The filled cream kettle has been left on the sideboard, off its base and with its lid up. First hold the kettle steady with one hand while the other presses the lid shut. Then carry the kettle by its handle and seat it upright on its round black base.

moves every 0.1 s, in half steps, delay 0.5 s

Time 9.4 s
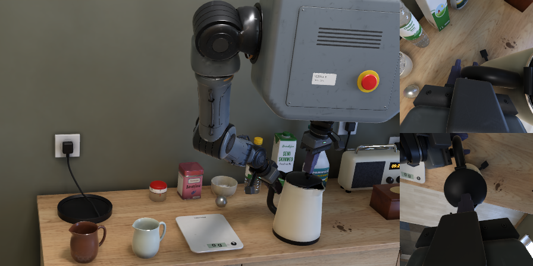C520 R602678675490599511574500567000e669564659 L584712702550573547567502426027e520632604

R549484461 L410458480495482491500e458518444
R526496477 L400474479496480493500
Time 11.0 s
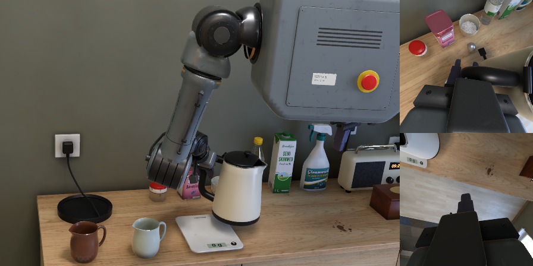C520 R618656662490599511574500567000e690552646 L517696687522574563594501466027e491638565

L398494483499476491500
L399494485499476494500
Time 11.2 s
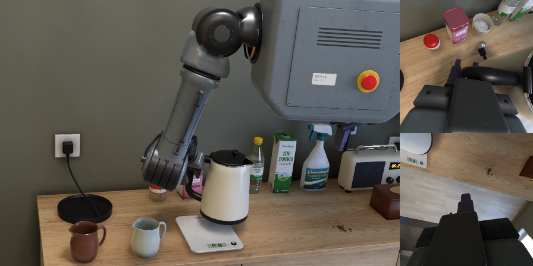C520 R618656662490599511574500567000e690552646 L506696685516574565597501475027e489637562

L399496485500474493500
L399496485501474490500
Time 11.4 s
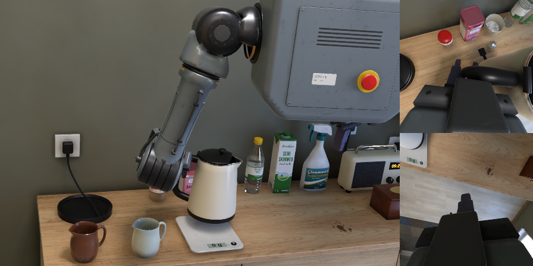C520 R618656662490599511574500567000e690552646 L495696683510574566599501483027e486636559

L399494485501476490500
L397494486500476493500
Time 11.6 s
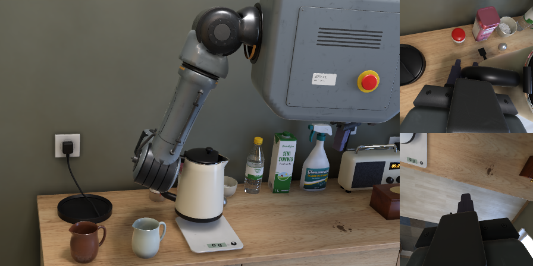C520 R618656662490599511574500567000e690552646 L480696681503574567600501495027e484635557

L397494486502474492500
L398494488502474492500
